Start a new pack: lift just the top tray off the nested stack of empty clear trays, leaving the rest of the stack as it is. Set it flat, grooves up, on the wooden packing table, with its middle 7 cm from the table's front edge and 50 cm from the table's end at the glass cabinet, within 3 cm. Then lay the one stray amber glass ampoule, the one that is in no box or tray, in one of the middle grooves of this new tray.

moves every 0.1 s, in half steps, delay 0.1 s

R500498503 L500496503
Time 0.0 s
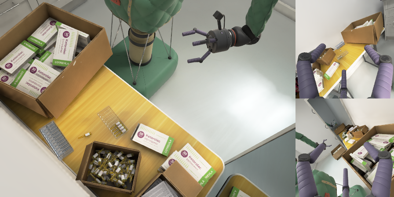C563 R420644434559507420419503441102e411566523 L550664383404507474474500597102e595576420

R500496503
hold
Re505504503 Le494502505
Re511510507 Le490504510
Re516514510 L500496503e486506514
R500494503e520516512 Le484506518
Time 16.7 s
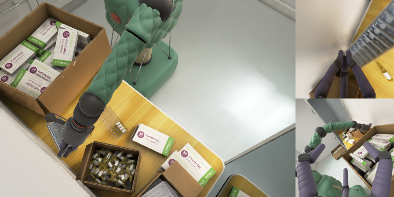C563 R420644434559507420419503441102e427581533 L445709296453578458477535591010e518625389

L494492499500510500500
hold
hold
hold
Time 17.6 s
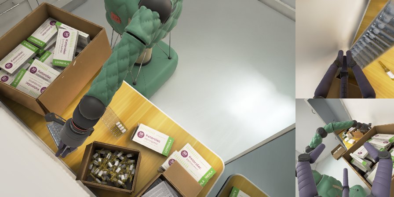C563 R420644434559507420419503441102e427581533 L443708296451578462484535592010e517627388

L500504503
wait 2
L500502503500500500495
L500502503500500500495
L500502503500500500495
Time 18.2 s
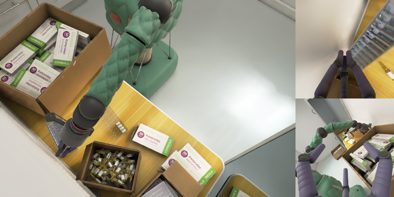C563 R420644434559507420419503441102e427581533 L443709296451578461484536592009e517627388

L500502503500500500492
hold
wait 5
L503500503502500499500
L503500503505500496500
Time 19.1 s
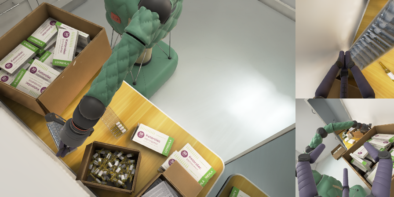C563 R420644434559507420419503441102e427581533 L443709296451578461484536592004e517627388

L503500503505500493500
L501500504506500492500
L501500504505500491500
L503500503507500489500
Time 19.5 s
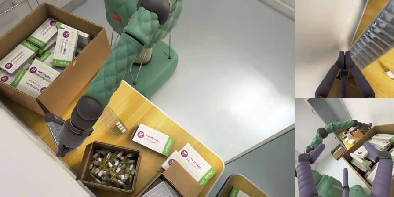C563 R420644434559507420419503441102e427581533 L443709296453580463485534593004e516628388

L504500505507500489500
L504502505507500489500
L505502503507500489500
L505502503507500489500
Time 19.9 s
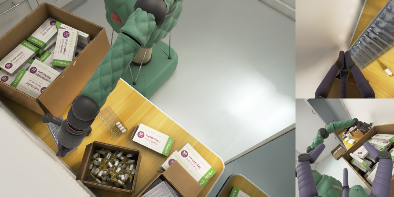C563 R420644434559507420419503441102e427581533 L443709296457584466487532594004e514630388

L503502503506500492500
L503504503
hold
hold
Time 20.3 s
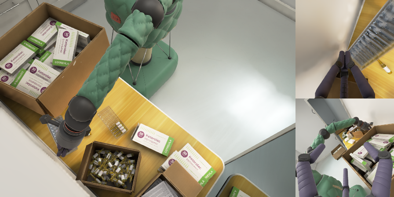C563 R420644434559507420419503441102e427581533 L444709296461586468488530595004e512632388

hold
L500504503497500503500
L498504501494500508500
L497504503492500512500
L496506501491500515500
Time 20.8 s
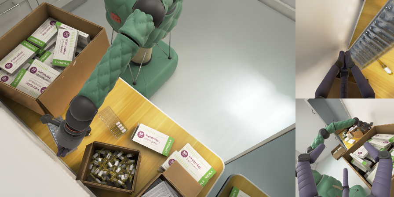C563 R420644434559507420419503441102e427581533 L443709296458584466487532594004e513631388

L496504501491502518500
L497504500491502518500
L500504500
L500504500495500507500
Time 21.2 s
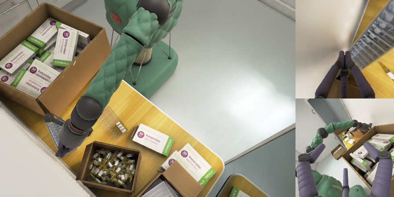C563 R420643434559507420419503441102e427581533 L443709296451579462485535592004e516629388

hold
hold
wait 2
L503504503
L504504505
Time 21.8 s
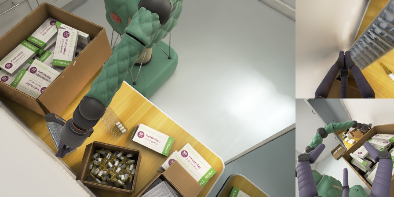C563 R420644434559507420419503441102e427581533 L443709296450577461484536592004e517628388

L505504506
L505504506502500499500
L506504508505500496500
L508504506505500493500
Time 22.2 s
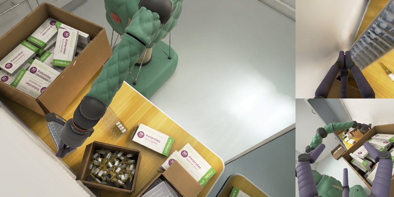C563 R420644434559507420419503441102e427581533 L443709296449577460484537592004e517627388

L507504505506500492500
L505504506506500492500
L504504505505500493500
hold
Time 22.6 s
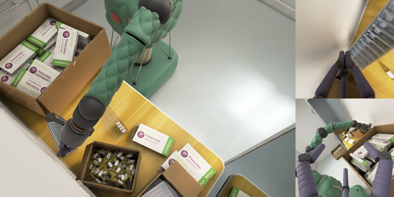C563 R420644434559507420419503441102e427581533 L444709296452579462485535593004e517628388

hold
hold
hold
L505508506502500496500
L506510508503502495500
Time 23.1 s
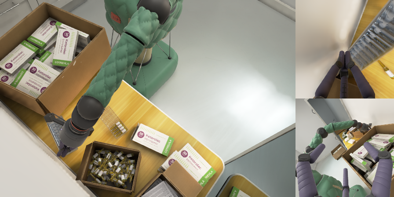C563 R420644434559507420419503441102e427581533 L444709296453580463485534593004e516628388

L508510509505502493500
hold
hold
L505510506505500496500
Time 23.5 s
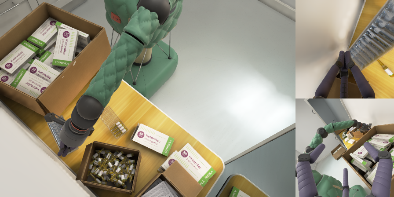C563 R420644434559507420419503441102e427581533 L444709297454581464486534593004e516628388

hold
hold
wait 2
L501510504500500500500
L498510504498502504500
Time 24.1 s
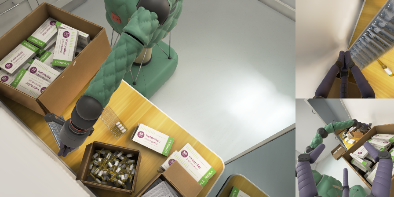C563 R420644434559507420419503441102e427581533 L444709297455582464486533593004e516628388

L495510504496502508500
L493510501496502508500
L493510501
L492512499498502504510
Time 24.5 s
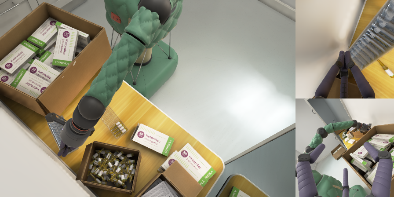C563 R420643434559507420420503441102e427581533 L444709297452579463486535593004e517628388

L493512501500502503504
hold
hold
L497512505502500499500
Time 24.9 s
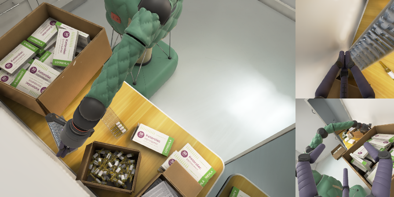C563 R420643434559507420419503441102e427581533 L443709296450578462486535592005e517629387

L499510506
hold
L499502506
L501496504
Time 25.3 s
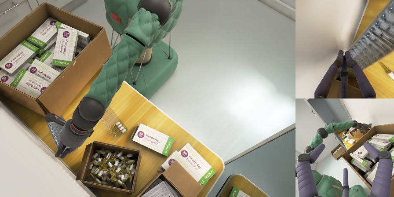C563 R420644434559507420419503441102e427581533 L443709296450578462485535592009e516629387

L504494507
L506490508
hold
L505492503
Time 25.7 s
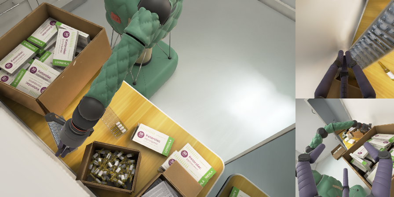C563 R420644434559507420419503441102e427581533 L443709297451579463486535593009e517628388

hold
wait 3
L501494502
hold
L501494502
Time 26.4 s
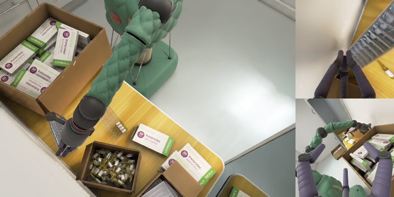C563 R420644434559507420419503441102e427581533 L444708297451579463486535593010e517627388

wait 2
L502496506498502501500
L502498512498504504500
L502502512
L501504507
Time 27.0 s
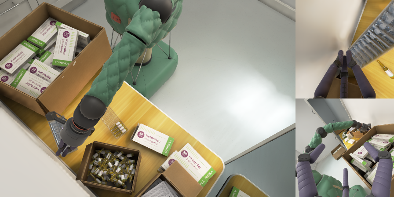C563 R420644434559507420419503441102e427581533 L444708297450578463486535593010e518626388

L501504504
L500504503
hold
L500502503500502500495
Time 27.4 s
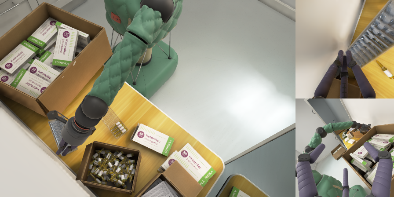C563 R420643434559507420419503441102e427581533 L444709298449577463487535593010e518626388

L500502503500502500495
L500502503500500500495
hold
hold
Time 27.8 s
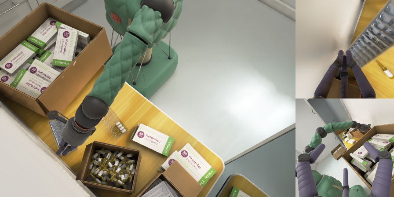C563 R420644434559507420419503441102e427581533 L444709298448577463487535593005e518626388

hold
hold
L500498500500496500500
L499498498500492500500
L499498496500488500500
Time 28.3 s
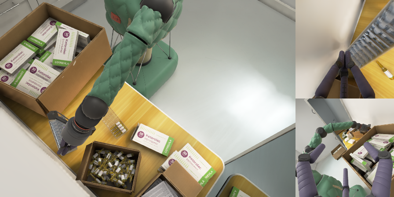C563 R420644434559507420419503441102e427581533 L444709298449577463486535593004e518626388

L499498496500484500500
L501498494500484500500
L501498494500484500500
hold
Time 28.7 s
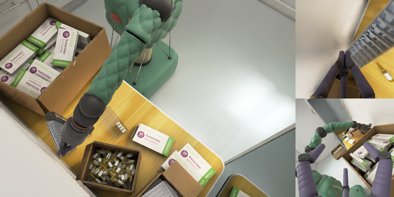C563 R420644434559507420419503441102e427581533 L443709297451577459480535591004e517626388

hold
hold
hold
hold
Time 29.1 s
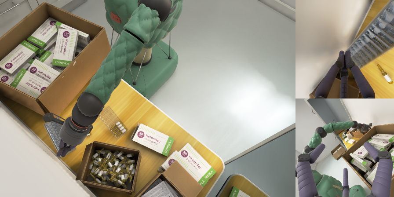C563 R420644434559507420419503441102e427581533 L443709296453578457476535590004e517625389

L501500502
L504502502
L505502503502500496500
L505502503505500491500
L504502505508500488500
L504502505510498487500
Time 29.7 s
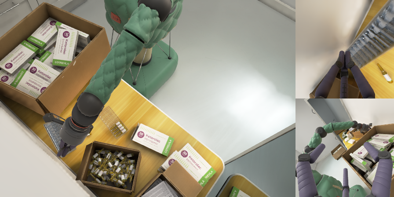C563 R420644434559507420419503441102e427581533 L444709296454578458476535591004e517626389

L504502505510498487500
L505502506510500487500
L504502505507500489500
hold
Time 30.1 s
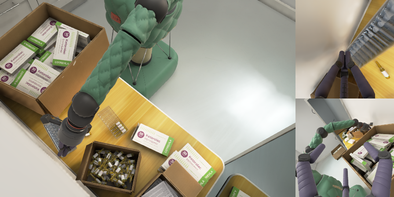C563 R420644434559507420419503441102e427581533 L444709297460583461478532592004e514628389

hold
hold
hold
L501496502500500500500
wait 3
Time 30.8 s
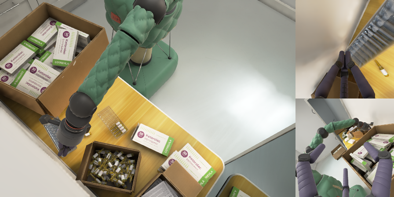C563 R420644434559507420419503441102e427581533 L444709297462585463478531593004e513628389

L501496502500500500504
hold
hold
hold
hold
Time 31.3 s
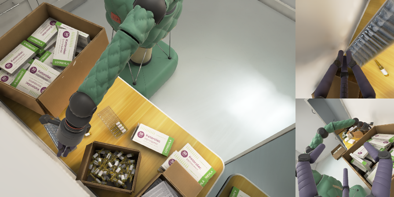C563 R420644434559507420419503441102e427581533 L444709297462585463478531592010e513628389

L503496503
L501492504
L500488503498502504500
L494486499493504511500
L493488495490506516500
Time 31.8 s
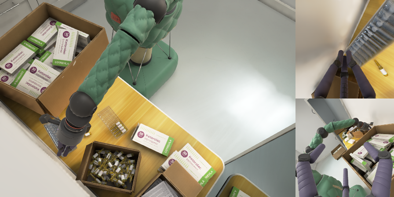C563 R420644434559507420419503441102e427581533 L444708297461584463479531593010e513628389

L493494495490506516500
L495498497492506512500
hold
hold
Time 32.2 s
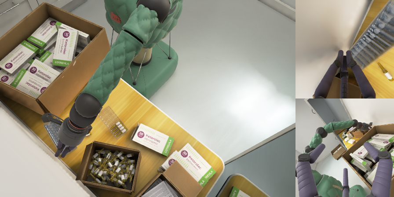C563 R420644434559507420419503441102e427581533 L443708296454579460479534592010e516627389

hold
hold
L504498499498498501500
L506500498497496503500
L506502498
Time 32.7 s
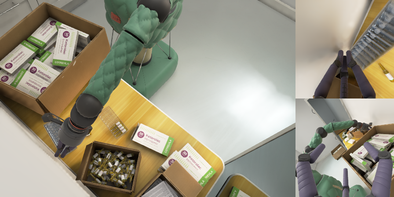C563 R420644434559507420419503441102e427581533 L443708296453578459479535591010e516626388

L503504500
hold
hold
hold
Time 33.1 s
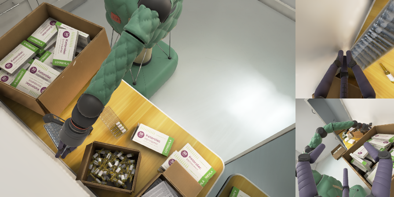C563 R420644434559507420419503441102e427581533 L443708295453577458477536591010e517626388

L501500502500500500490
hold
hold
hold
